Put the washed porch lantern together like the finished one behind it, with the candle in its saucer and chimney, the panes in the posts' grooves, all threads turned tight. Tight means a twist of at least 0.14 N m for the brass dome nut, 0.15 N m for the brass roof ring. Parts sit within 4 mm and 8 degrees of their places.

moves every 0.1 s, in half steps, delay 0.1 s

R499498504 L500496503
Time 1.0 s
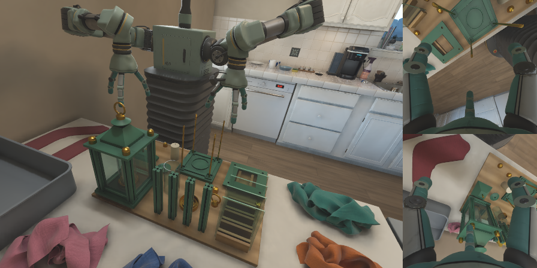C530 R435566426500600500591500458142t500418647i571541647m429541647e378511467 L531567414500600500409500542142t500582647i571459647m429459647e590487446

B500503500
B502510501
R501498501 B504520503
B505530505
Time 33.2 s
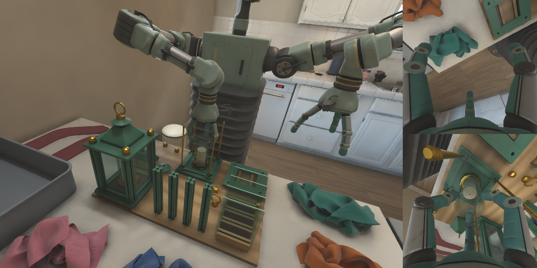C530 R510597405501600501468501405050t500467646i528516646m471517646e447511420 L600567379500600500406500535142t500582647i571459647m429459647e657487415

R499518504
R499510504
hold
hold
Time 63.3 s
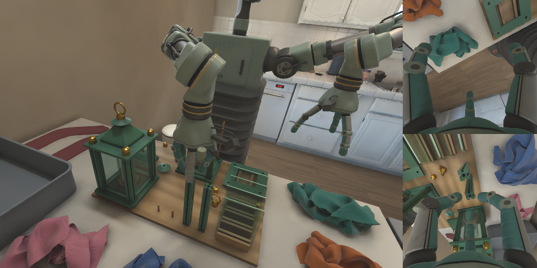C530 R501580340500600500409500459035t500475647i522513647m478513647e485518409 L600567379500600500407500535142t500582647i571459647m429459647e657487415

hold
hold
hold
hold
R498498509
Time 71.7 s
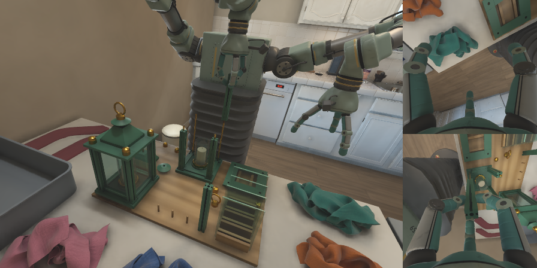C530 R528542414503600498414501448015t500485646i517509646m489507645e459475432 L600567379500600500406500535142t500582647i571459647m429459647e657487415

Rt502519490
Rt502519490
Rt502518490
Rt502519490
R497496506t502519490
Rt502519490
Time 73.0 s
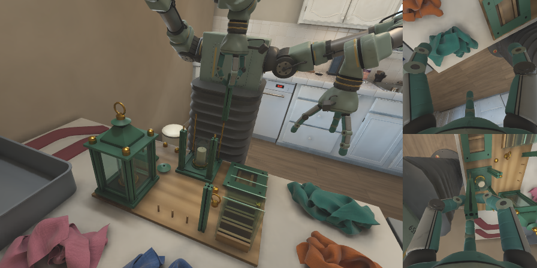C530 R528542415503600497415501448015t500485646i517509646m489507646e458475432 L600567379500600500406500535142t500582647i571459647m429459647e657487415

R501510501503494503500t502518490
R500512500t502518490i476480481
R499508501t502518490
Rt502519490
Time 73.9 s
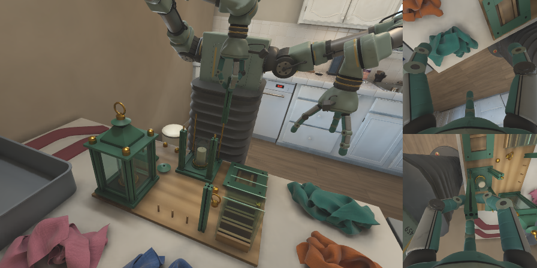C530 R528545414502600499416501445016t500485646i517509646m489507646e460476430 L600567379500600500407500535142t500582647i571459647m429459647e657487415

R499538504t502518490
R497566503t502518490m510496495
R499584501t502518490
R500594503t502518490i477479481
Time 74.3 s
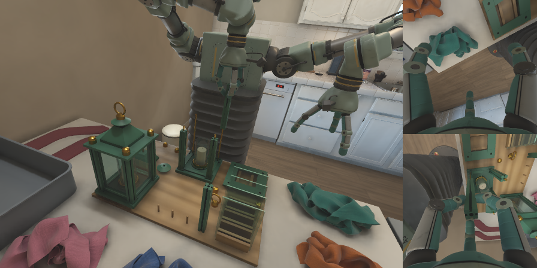C530 R528553414502600499416501445016t500485646i517509646m489507646e459480428 L600567379500600500406500535142t500582647i571459647m429459647e657487415

R500598503t502518490
R499598504t502518490
R499598504t502518490
R499594504t502518490
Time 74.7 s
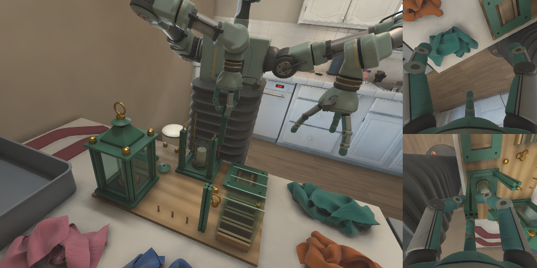C530 R528574414502600499416501445016t500485646i517509646m489507646e461493420 L600567379500600500407500535142t500582647i571459647m429459647e657487415

R499586504t502518490
R500566503t502518490
R500544503t502518490
R500528503t502519490
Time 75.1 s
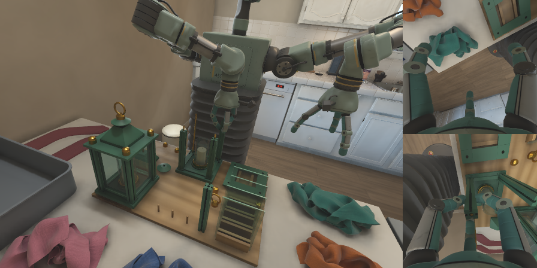C530 R528588414502600499416501445016t500485646i517509646m489507646e463502416 L600567379500600500407500535142t500582647i571459647m429459647e657487415

R499522504t502518490
R499514504t502518490
Rt502519490
Rt502518490
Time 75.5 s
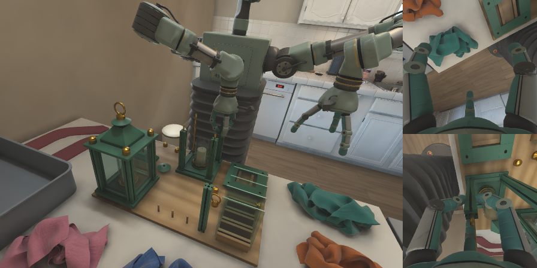C530 R528591414502600499416501445015t500485646i517509646m489507646e463504416 L600567379500600500407500535142t500582647i571459647m429459647e657487415

Rt502518490
Rt502518490
Rt502516492i479482485m508496496
Rt501507497i491492495m503498498
Rt500499500i501500500m499500500
Rt500498500i501501500m498501500
Rt500497500i502501500m497502500
Rt500496500i503501500m497502500
Rt500493500i506503500m492504501
Rt500494500
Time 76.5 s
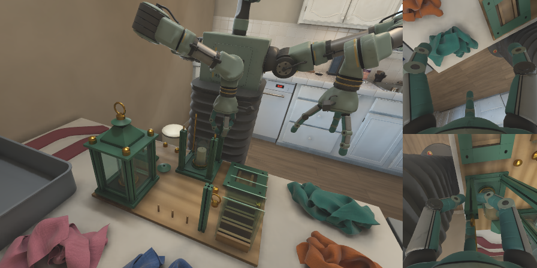C530 R528591414502600499416501445024t500480646i521511646m486509646e463505415 L600567379500600500406500535142t500582647i571459647m429459647e657487415

Ri502502500m494503500
Ri498500500
R499498501i498499500m498501500
hold
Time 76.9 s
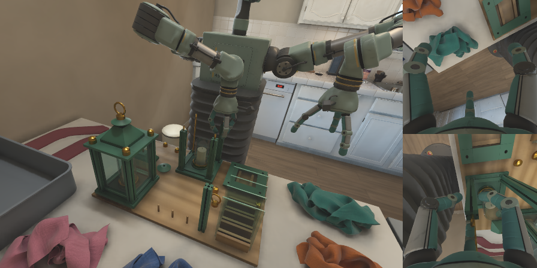C530 R528591415502600499416501445035t500475646i523513646m479513646e463505415 L600567379500600500406500535142t500582647i571459647m429459647e657487415

hold
hold
R499476504 Lt500493500i494503500m506503500
R499450504 Lt500488500i489506500m511506500
R497416503 Lt500489500i490506500m510506500
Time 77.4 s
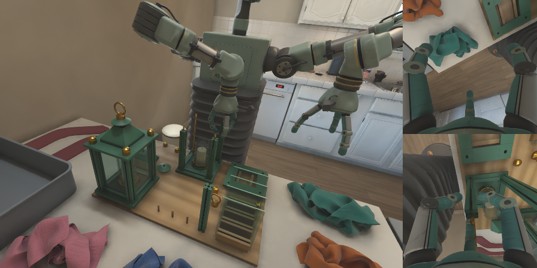C530 R528589414502600499416501445034t500475646i522513646m478513646e463504416 L600567379500600500406500535140t500578647i567461647m433461647e657487415

R492394503 Lt500491500i491506500m509506500
R475386507 Lt500494500i491506500m509506500
R452392513 Lt500495500i490506500m510506500
R424416520500506500500 Lt500495500i490505500m510505500
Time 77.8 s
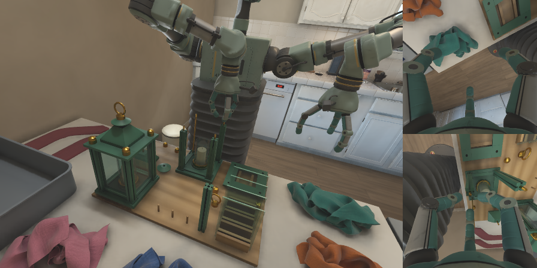C530 R526571415502600499416501445034t500475646i522513646m478513646e459493421 L600567379500600500407500535112t500566647i555469647m445469647e657487415

R403438523500512500500 Lt500493500i490505500m510505500
R388456525501514501500 Lt500492500i490505500m510505500
R384464526501512501500 Lt500492500i490506500m510506500
R382470528501512501500 Lt500492500i490506500m510506500
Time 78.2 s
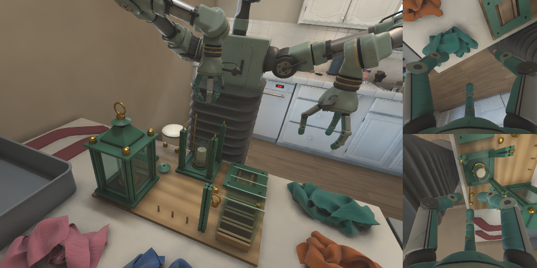C530 R506559419502600499413501451034t500475646i522513646m478513646e439485437 L600567379500600500407500535085t500556647i541476647m459476647e657487415

R384470526501512501500 Lt500491500i490506500m510506500
R384470526501512501500 Lt500491500i489506500m511506500
R381470526501512501500 Lt500489500i489506500m511506500
R381472526501512501500 Lt500488500i489506500m510506500
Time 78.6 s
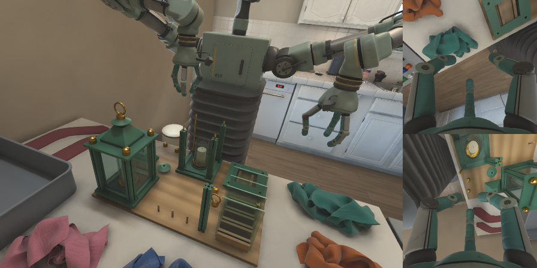C530 R487555423502600499410501457034t500475646i522513646m478513646e425485450 L600567379500600500406500535063t500546647i531482647m469482647e657488415

R382472528501512501500 Lt500488500i495503500m505503500
R384470526500512503500 Lt500487500i496503500m504503500
R384470526500512503500 Lt500496499i495503498m505503498
R384470526500512503500 Lt500487495i481511491m519511491
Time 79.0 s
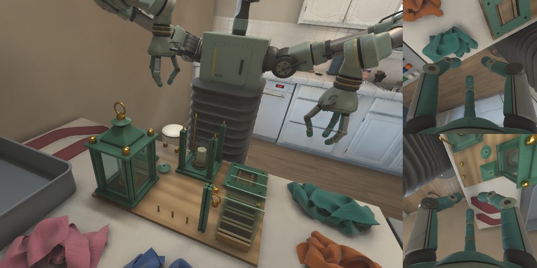C530 R466550428501600500407501464034t500475646i522513646m478513646e412487470 L600567379500600500406500535040t500531647i523487647m477487647e657488415

R382470528501512501500 Lt500496499i498501499m502501499
R381470526501512501500 Lt500489497i491505496m509505496
R382470525500512503500e481516583 Lt500502502i510495504m491495504
R384472524500512503500e488514573 Lt500502502
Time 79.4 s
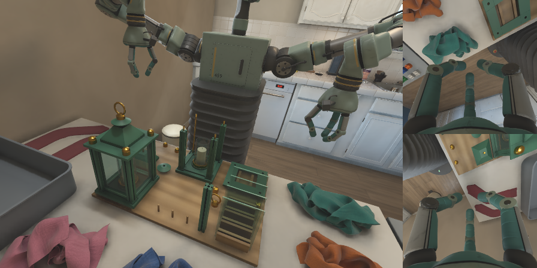C530 R442544433501600500404501472034t500475646i522513646m478513646e404492493 L600567379500600500406500535020t500522644i514492643m486492643e657488415

R389476523500514503500e490514561
R410490521
R434502516
R465506509
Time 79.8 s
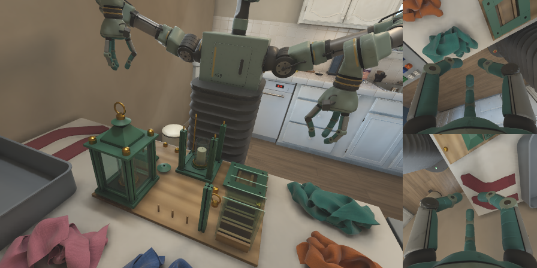C530 R426542436501600500402501478034t500475646i522513646m478513646e403495501 L600567379500600500406500535034t500526647i522488646m479488646e657487415

R486502503
hold
hold
hold
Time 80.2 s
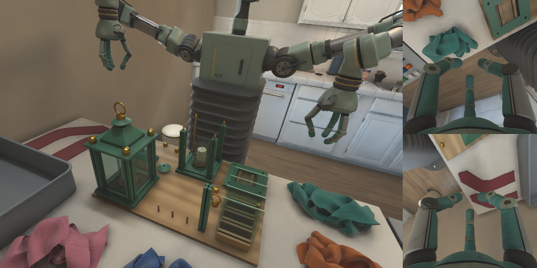C530 R423543437500600500402500478034t500475646i522513646m478513646e402497503 L600567379500600500406500535035t500526647i522488646m479488646e657487415

hold
R501496501 L502496504
R503496500
L502496504
hold
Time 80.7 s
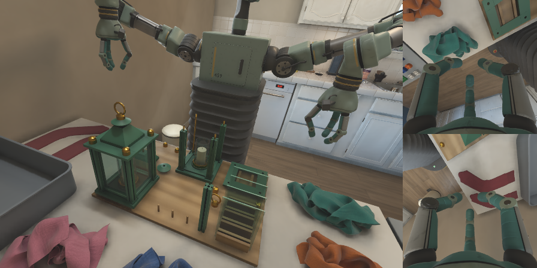C530 R423542437500600500402500478034t500475646i522513646m478513646e402496503 L600567379500600500407500535035t500526647i522488646m479488646e657487415

hold
hold
L500472503
L500444503
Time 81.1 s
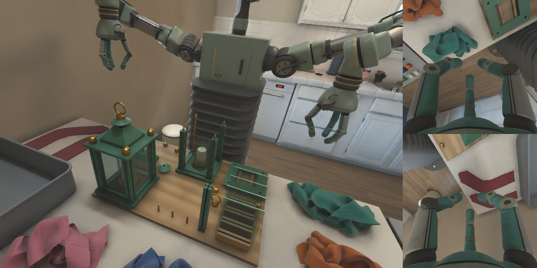C530 R423542437500600500402500478034t500475646i522513646m478513646e402496503 L600567379500600500406500535035t500526647i522488646m479488646e657487416

L500410503
L502388504
L502372504
L500372503
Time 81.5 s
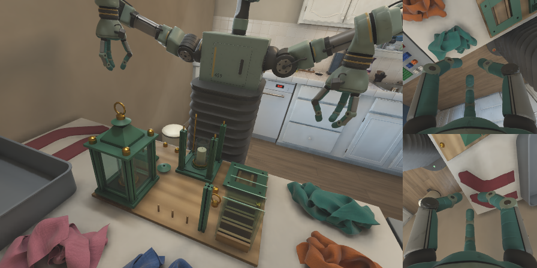C530 R423542437500600500402500478034t500475646i522513646m478513646e402496503 L600550379500600500406500535035t500526647i522488646m479488646e656481420

L500392503
L500420503e481468518
L500456503
L501480501
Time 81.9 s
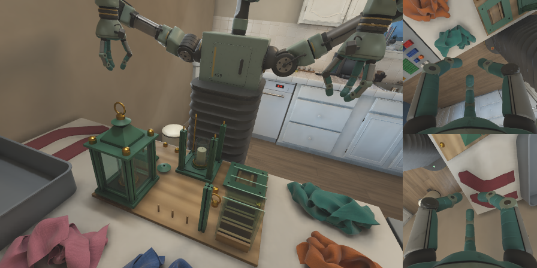C530 R423542437500600500402500478034t500475646i522513646m478513646e402496503 L600532380500600500407500536035t500526647i522488646m479488646e652471427

hold
hold
hold
hold
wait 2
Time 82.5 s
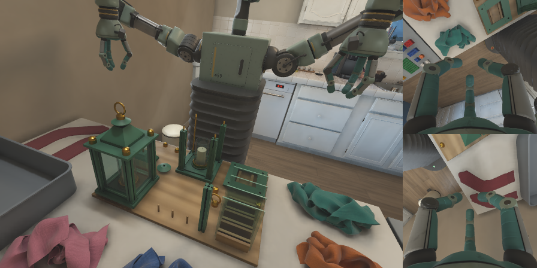C530 R423542437500600500402500478034t500475646i522513646m478513646e402496503 L600531379500600500407500535035t500526647i522488646m479488646e652471427

L503498503500498503500
L506498503500494503500
L511496502500490506500
L517494502502488507500
L521492503502484510500
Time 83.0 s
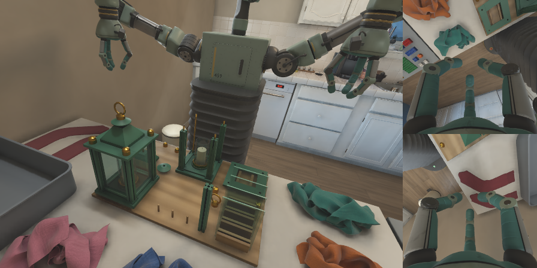C530 R423542437500600500402500478034t500475646i522513646m478513646e402496503 L601531379498600500405498532035t500526647i522488646m479488646e654473428

L526494505502480513500
L527494506502476515500
L530496506504472517500e532532521
L530496506504470520500e532534521
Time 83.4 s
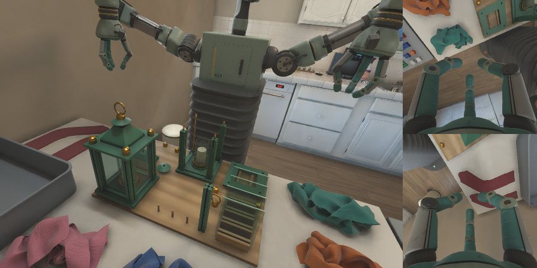C530 R423542437500600500402500478034t500475646i522513646m478513646e402496503 L604530380490600501403490521035t500526647i522488646m479488646e658477431

L531498504507468522500
L530498506510468525500
L529502504513468528500
L526506505514466529500
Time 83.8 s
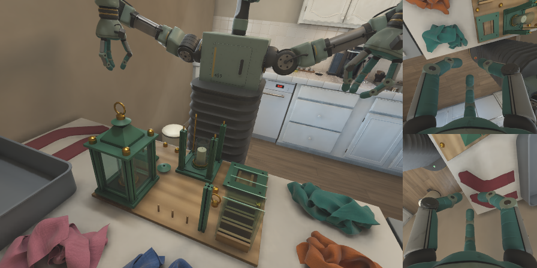C530 R423542437500600500402500478034t500475646i522513646m478513646e402496503 L610530380474597502403474499035t500526647i522488646m479488646e667488435

L521510503515468530500
L514510502520468532500e531578499
L506512500521472533500e525584488
L498512496526474534500e519586479
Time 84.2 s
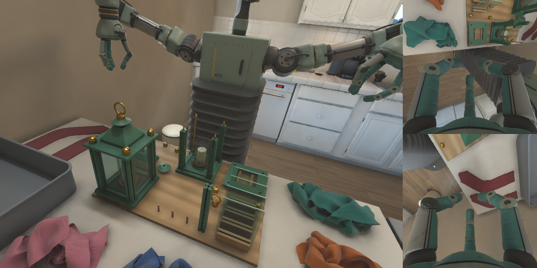C530 R423542437500600500402500478034t500475646i522513646m478513646e402496503 L613532380455589505413457476035t500526647i522488646m479488646e673502436

L490512493528478534500e513588471
L481510491530482533500e504584460
L471508490531486531500e496582451
L463506487534490528500e488582443
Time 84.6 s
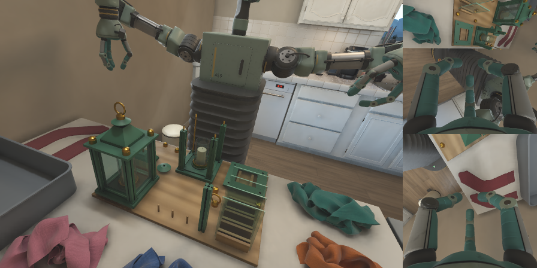C530 R423542437500600500402500478034t500475646i522513646m478513646e402496503 L610534379436576512428446456035t500526647i522488646m479488646e675517430

L453498487535496527500e477578430
Re500500497 L441492484535500524500e467568421
L431488480533506520500e457556414
L420484475532510516500e445542403
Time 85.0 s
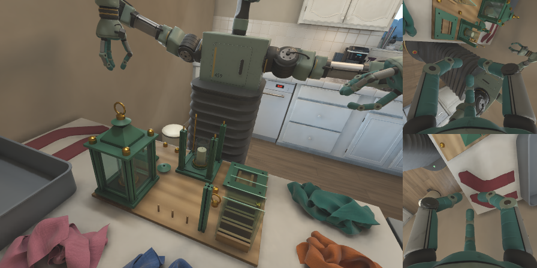C530 R423542437500600500402500478034t500475646i522513646m478513646e402496503 L603534376425562524438446443035t500526647i522488646m479488646e671527421

L405484467529514510500e430530395
L389488458520518505500e416516390
L372496450510522501500e400502387
L360506445500522497500e389486390
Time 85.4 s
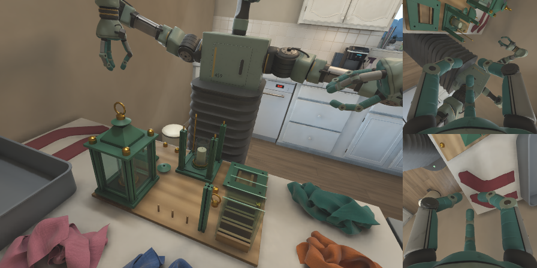C530 R423542437500600500402500478034t500475646i522513646m478513646e402496503 L584531370424550542436453440035t500526647i522488646m479488646e655533398

Re500500497 L353514444490522493500e379470398
Re500500497 L352520448483522489500e374460409
L355526454475524486500e368450419
L364528459472524483500e367446435
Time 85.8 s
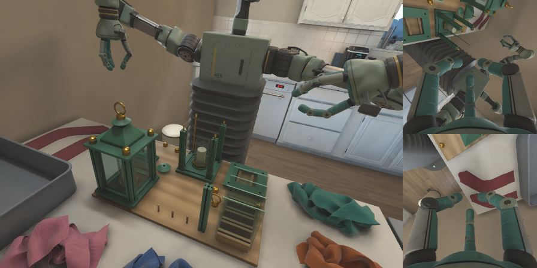C530 R423542436500600500402500478034t500475646i522513646m478513646e402497503 L561534361432554549427453451035t500526647i522488646m479488646e639529385

L375528464471522481500e369438448
L388530468471520479500e374440463
L402520470471520476500e374436474
L417516473469518474500e375430483
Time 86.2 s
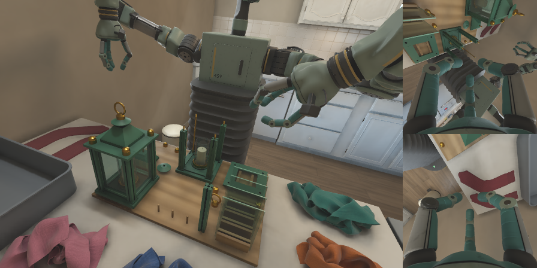C530 R423542437500600500402500478034t500475646i522513646m478513646e402496503 L535541353449572547414457473035t500526647i522488646m479488646e609515374

L429512473469518472500e379436495
L441504473468516473500e385440504
L451494474469514474500e394442512
L461490475469512474500e400446517
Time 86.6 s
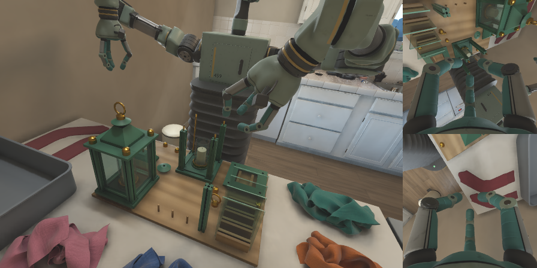C530 R423542437500600500402500478034t500475646i522513646m478513646e402497503 L522543347468587537405469490035t500526647i522488646m479488646e590504374

L468482476471512476500e406452523
L474476479471510476500e412456525
L478472480472508480500e420462525
L484468482474508481500e429466527
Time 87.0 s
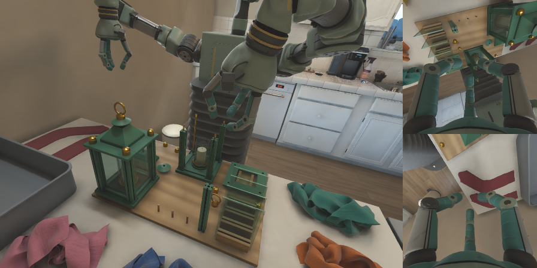C530 R423542437500600500402500478034t500475646i522513646m478513646e402496503 L516541342484596522401483502035t500526647i522488646m479488646e575495378

L487468485475506483500e435472527
L490468488478506485500e442476525
L493470490481504488500
L495474493485504489500
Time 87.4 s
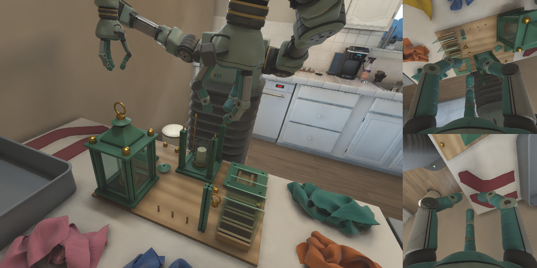C530 R423542437500600500402500478034t500475646i522513646m478513646e402496503 L513535338495600508400494507035t500526647i522488646m479488646e566489383

L498480496488502492500
L499484499491502495500
hold
L503494503
